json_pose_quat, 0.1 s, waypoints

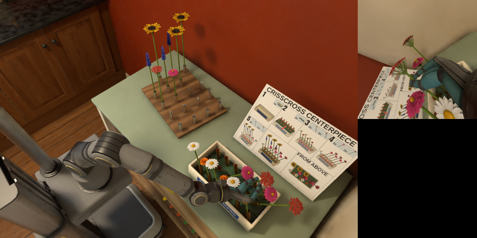R 458 -491 207, 100 -2 5, 0 -92 -39, 0, tips 13 31 105, 14 47 106, 5 36 57. Base. Camera 51 -544 1017, 39 43 -81, 74 -68 -1
{"arm": {"position": [0.458, -0.491, 0.207], "rotation": [0.137, -0.675, 0.145, -0.711], "gripper": 0.000, "thumb": [0.013, 0.031, 0.105], "index": [0.014, 0.047, 0.106], "middle": [0.005, 0.036, 0.057]}, "base": [0.000, 0.000, 0.000]}

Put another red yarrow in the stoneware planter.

{"arm": {"thumb": [0.013, 0.030, 0.104], "index": [0.014, 0.048, 0.105]}}
